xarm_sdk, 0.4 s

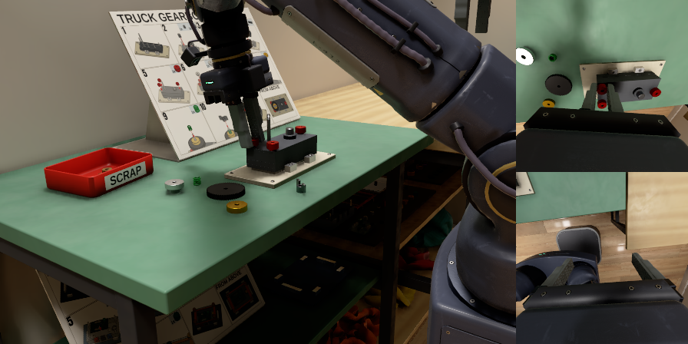R 266 -277 217, 0 0 -100, 0 -100 0, 110. L 489 86 63, -15 -13 -98, -6 -99 14, 18. Camera -22 703 263, 60 -74 -31, -78 -62 -3
right.set_servo_cartesian([266.2, -276.5, 217.4, -180.0, 0.1, 0.0])
right.set_gripper_position(850)
left.set_servo_cartesian([488.8, 85.5, 63.5, 171.8, 8.1, -4.7])
left.set_gripper_position(142)

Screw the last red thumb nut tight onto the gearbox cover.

right.set_servo_cartesian([266.2, -276.2, 217.6, -180.0, 0.1, 0.0])
left.set_servo_cartesian([488.7, 85.8, 63.8, 174.6, 10.7, 15.5])
left.set_gripper_position(258)
